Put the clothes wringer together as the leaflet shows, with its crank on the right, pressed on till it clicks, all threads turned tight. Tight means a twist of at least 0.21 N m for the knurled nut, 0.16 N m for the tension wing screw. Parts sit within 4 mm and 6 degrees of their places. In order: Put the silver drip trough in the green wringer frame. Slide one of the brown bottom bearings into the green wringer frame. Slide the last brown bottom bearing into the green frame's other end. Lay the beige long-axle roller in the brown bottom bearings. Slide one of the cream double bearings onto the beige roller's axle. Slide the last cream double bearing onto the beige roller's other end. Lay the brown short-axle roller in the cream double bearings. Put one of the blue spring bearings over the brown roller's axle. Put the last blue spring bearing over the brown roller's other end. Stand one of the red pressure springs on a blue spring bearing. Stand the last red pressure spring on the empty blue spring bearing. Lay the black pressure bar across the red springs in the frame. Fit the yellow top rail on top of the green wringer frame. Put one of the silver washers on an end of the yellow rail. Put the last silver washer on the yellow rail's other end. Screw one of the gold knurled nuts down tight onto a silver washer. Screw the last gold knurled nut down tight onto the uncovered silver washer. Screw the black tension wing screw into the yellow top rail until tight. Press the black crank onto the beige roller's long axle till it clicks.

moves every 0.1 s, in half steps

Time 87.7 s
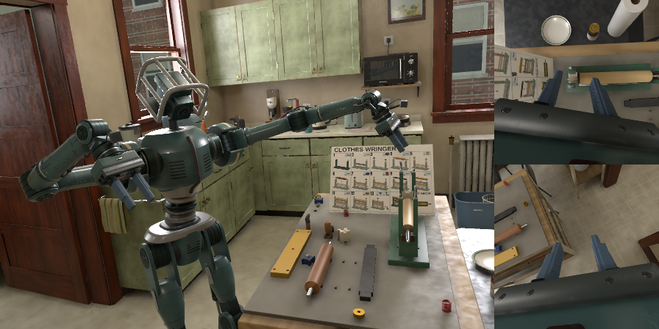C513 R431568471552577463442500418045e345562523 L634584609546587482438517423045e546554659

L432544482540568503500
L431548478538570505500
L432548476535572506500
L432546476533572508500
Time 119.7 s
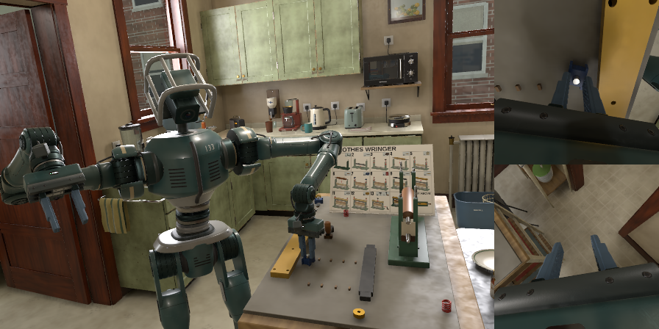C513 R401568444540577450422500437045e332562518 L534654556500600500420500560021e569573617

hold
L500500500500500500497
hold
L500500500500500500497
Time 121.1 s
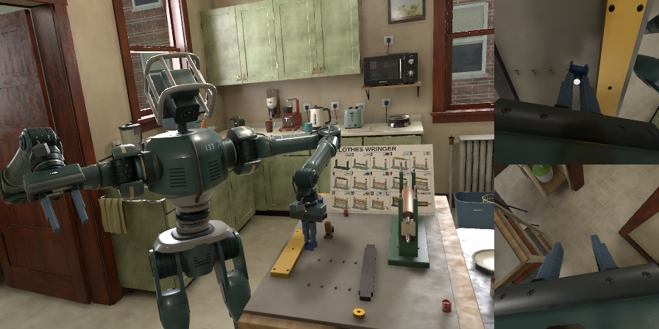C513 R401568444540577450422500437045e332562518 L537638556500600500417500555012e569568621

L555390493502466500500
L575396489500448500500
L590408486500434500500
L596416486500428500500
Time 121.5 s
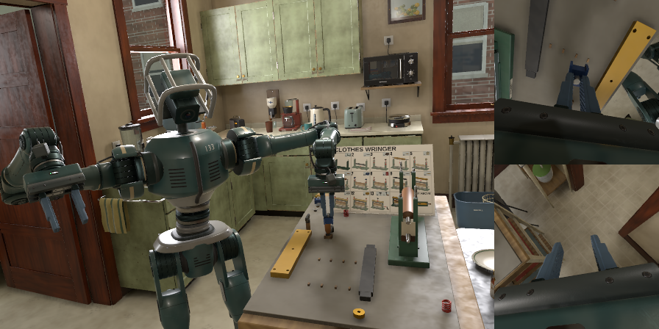C513 R401568444540577450422500437045e332562518 L552618553500600500403500524012e569565627

L596422484500426500500
L596422484500424500500e499476485
L598422484500424500500e498468473
L598422484500426498500
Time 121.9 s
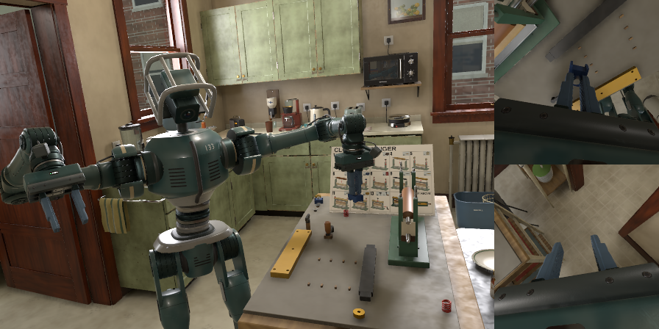C513 R401568444540577450422500437045e332562518 L576599549499600500408499460012e568560624

L598424484500424498500
L601430483500424498500
L603440483500428498500
L603468483500438498500
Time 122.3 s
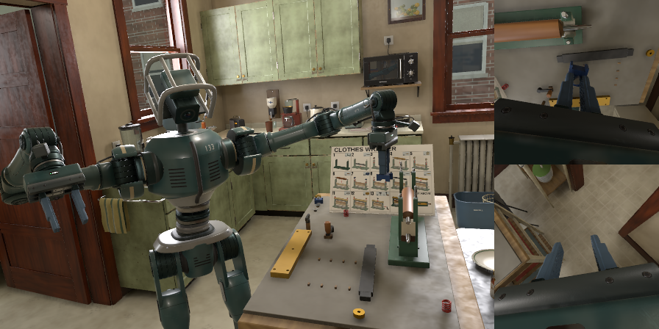C513 R401568444540577450422500437045e332562518 L598584546499600500443499418012e567553612

L596496484500448498500
L575514489501464496500
L547518493501480496500
L523514497
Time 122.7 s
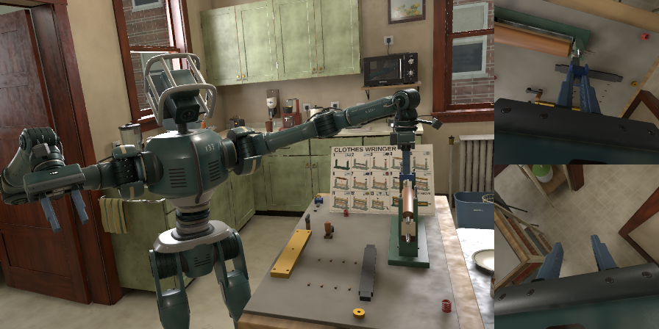C513 R401568444540577450422500437045e332562518 L611586544499600500464500407012e564551599

hold
hold
hold
L499516498499500498500
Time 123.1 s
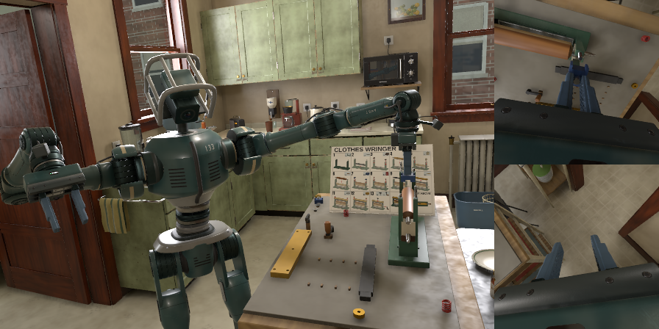C513 R401568444540577450422500437045e332562518 L612587544500600500464500407012e564552599

L499532498
L500552500
L500562498
L500550498
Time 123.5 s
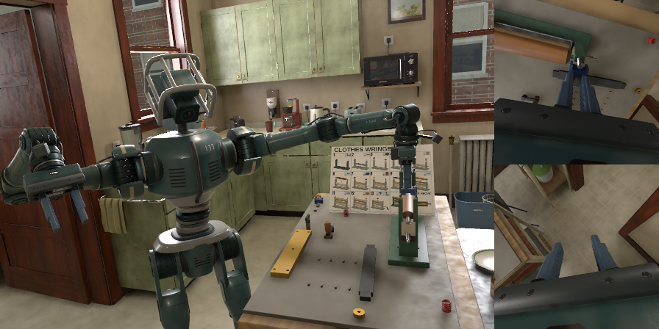C513 R401568444540577450422500437045e332562518 L612597543501600499464500407012e566556603

L500530500
L500516502
L500508500
L500504500
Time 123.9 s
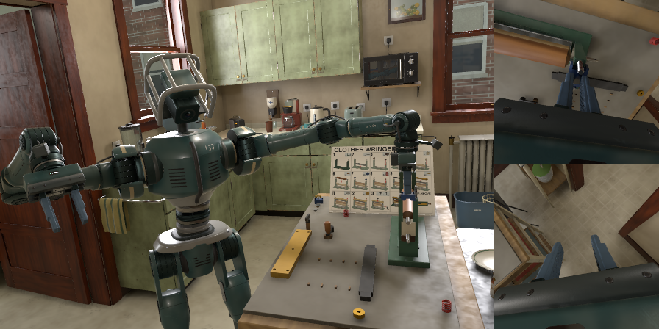C513 R401568444540577450422500437045e332562518 L612602543501600499464500407012e567558604

hold
L500500500
hold
L500502500
L500514500
L500528500
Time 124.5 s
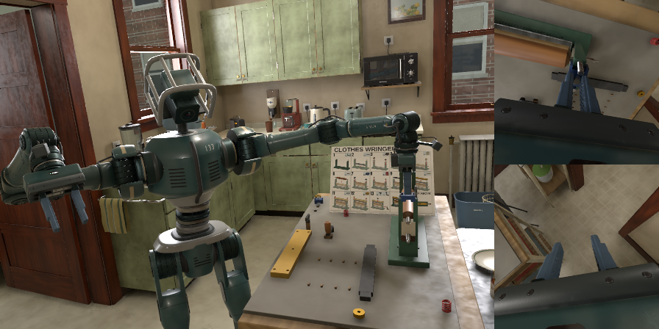C513 R401568444540577450422500437045e332562518 L612603543501600499464500407012e567559604

L500540500
L500548500
L500548500
L500542500e501506506
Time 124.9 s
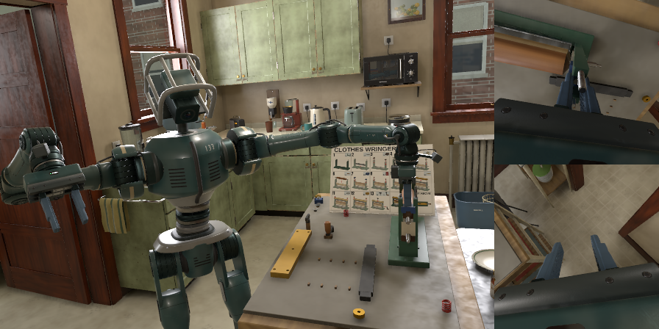C513 R401568444540577450422500437045e332562518 L612613543501600499464500407012e568563605

L500528500e502502500
L500514498
hold
hold
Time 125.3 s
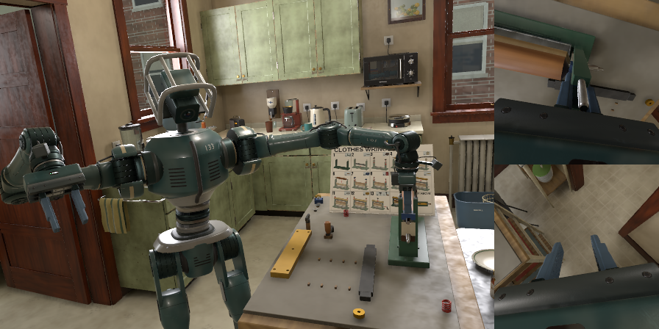C513 R401568444540577450422500437045e332562518 L612617543501600499464500407012e568563605

hold
hold
R519500515497486512495 L500500500500500500508
R536502531496470526500 L500496500
R537502534495456538495 L500474500
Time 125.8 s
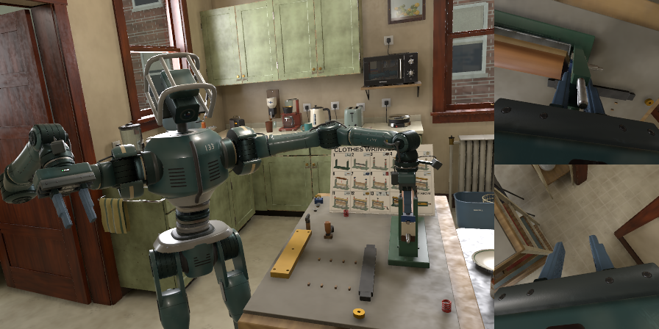C513 R406568448537581454433489426038e334561516 L612616543501600499464500407020e568563605

R528504527493444546495 L500444500
R521506524495436548495 L500420500
R518510521498434545497 L498404500
R518526521500432541500 L493396496496506499500
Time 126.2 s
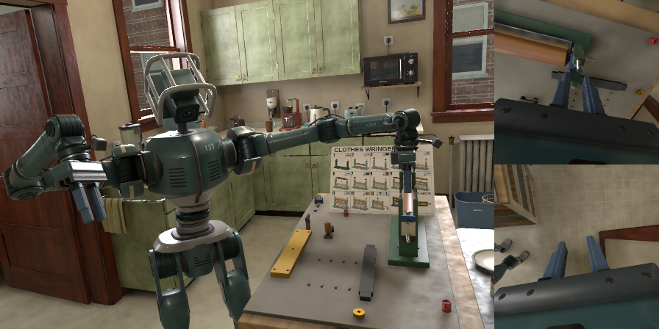C513 R411570453527591467482471406032e341557511 L611598543501600499463499407020e567557603

R518544521501434537500 L483392492492512498500
R515570516501446529500 L473390485488518497500
R510588511501462521500 L462388477484526496500
R504576507503476513500e496518499 L453398472478538491500
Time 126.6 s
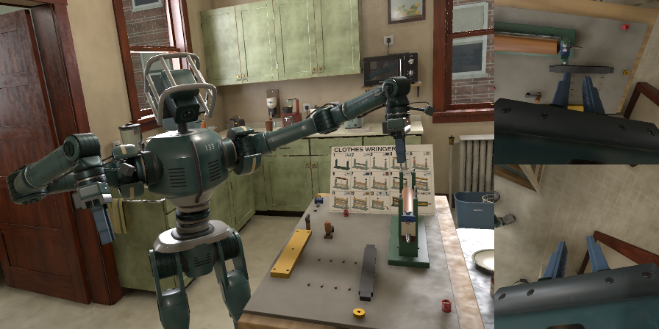C513 R414586457518596477523473406032e345560508 L605573539503599488448491415020e564549603

R503548505503484507500e496510501 L448414469472546487500
R503520505e498502501 L446442467467552482500
L445468464466554480500
L445488464465554473500
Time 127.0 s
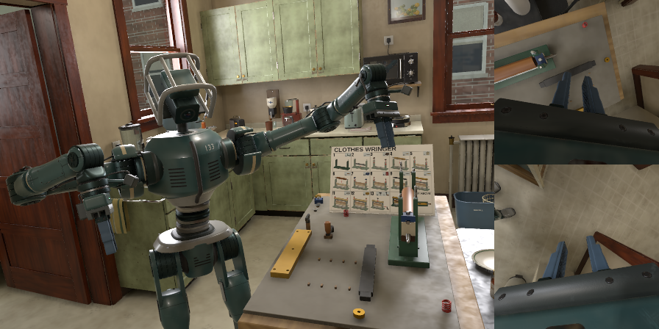C513 R414591457517596479528474408032e344561508 L593562532507592462418484446020e566548612

L443500464466554469500
L439514463469550468500e508532553
L440526465472542471500
L455528475480530479500
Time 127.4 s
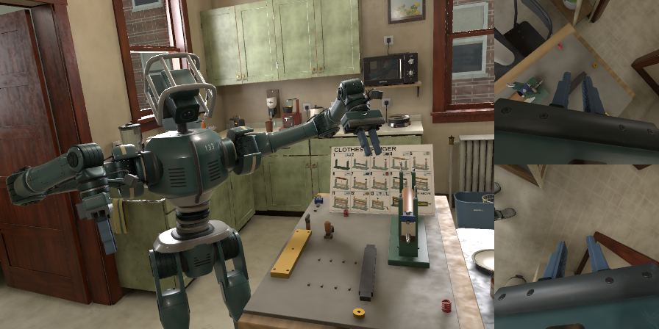C513 R414590457518596479528474408032e344560508 L580566524510579439402497480020e568556624

L473526485489516487500
L487516493
hold
hold
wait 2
